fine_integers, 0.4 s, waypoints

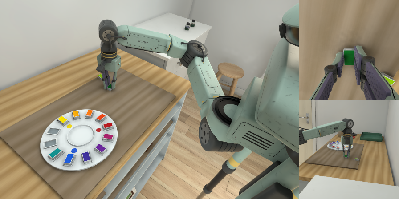R 730 -30 34, 0 0 -100, 96 28 0, 19. Base. Camera 274 431 543, 34 -66 -67, -82 -55 12
72965,-2976,3384,18850,25114,45,1946,0,0,0

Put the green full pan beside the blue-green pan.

72694,-1611,7522,19233,24832,45,1266,-3,-2,0
